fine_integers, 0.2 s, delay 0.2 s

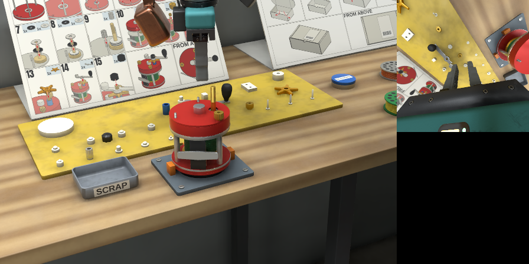R 695 190 109, 0 0 -100, -74 67 0, 23. Base. Camera -62 898 515, 66 -60 -45, -69 -73 -3
69530,18951,10905,12648,-28709,38,2258,0,0,0

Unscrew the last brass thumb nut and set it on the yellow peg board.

65555,21778,15640,-2809,-31279,-3,2258,9,-5,-5
